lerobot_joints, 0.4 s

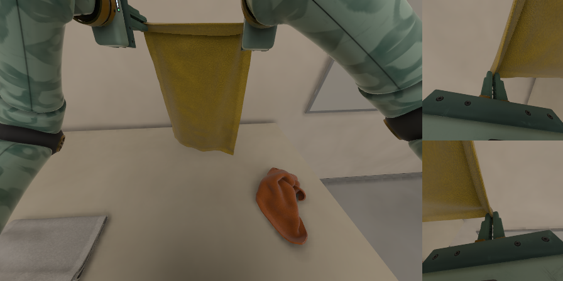R joints 109 12 -60 105 76 -132 23, 564 -29 1337, 97 1 -23, 23 0 97, 4. L joints 90 34 -32 119 77 -126 -3, 565 221 1339, 98 -1 -22, -22 0 -98, 4. Torso joints 296. Base. Head 7 40. Camera 168 10 1341, 76 9 -64, 12 -99 0
{"right_j1.pos": 109.1, "right_j2.pos": 12.3, "right_j3.pos": -60.1, "right_j4.pos": 105.0, "right_j5.pos": 75.5, "right_j6.pos": -131.9, "right_j7.pos": 23.1, "right_grip.pos": 4, "left_j1.pos": 90.4, "left_j2.pos": 33.9, "left_j3.pos": -31.7, "left_j4.pos": 119.1, "left_j5.pos": 76.5, "left_j6.pos": -126.3, "left_j7.pos": -3.4, "left_grip.pos": 4, "t1.pos": 295.8, "forward.pos": 0.0, "left.pos": 0.0, "turn_left.pos": 0.0, "pan.pos": 7.0, "tilt.pos": 40.0}

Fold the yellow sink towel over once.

{"right_j1.pos": 109.1, "right_j2.pos": 12.3, "right_j3.pos": -60.2, "right_j4.pos": 105.1, "right_j5.pos": 75.3, "right_j6.pos": -131.9, "right_j7.pos": 23.1, "right_grip.pos": 2, "left_j1.pos": 90.3, "left_j2.pos": 34.0, "left_j3.pos": -31.7, "left_j4.pos": 119.2, "left_j5.pos": 76.3, "left_j6.pos": -126.3, "left_j7.pos": -3.4, "left_grip.pos": 2, "t1.pos": 295.8, "forward.pos": 0.1, "left.pos": -0.2, "turn_left.pos": 0.0, "pan.pos": 7.1, "tilt.pos": 40.0}
